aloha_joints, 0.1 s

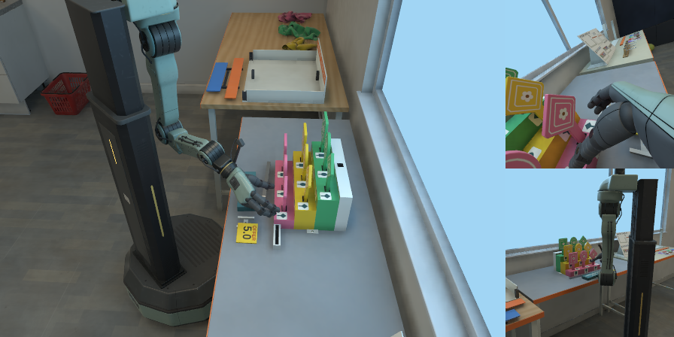R joints 93 -14 123 16 -49 54, 149 -489 97, 67 -50 -55, -62 -78 -6, 100, tips 19 -5 149, 31 115 150, 8 113 150, -13 48 79. Torso joints 587. Base. Camera -528 -1167 994, 51 59 -63, 75 -66 -1
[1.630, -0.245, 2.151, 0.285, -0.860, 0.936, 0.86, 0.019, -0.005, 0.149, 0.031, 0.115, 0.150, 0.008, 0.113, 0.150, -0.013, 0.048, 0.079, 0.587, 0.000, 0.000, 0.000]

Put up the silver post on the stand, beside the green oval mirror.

[1.680, -0.225, 2.171, 0.352, -0.939, 0.728, 0.74, 0.019, 0.001, 0.149, 0.031, 0.105, 0.150, 0.008, 0.102, 0.150, -0.013, 0.048, 0.080, 0.587, 0.000, 0.000, 0.000]
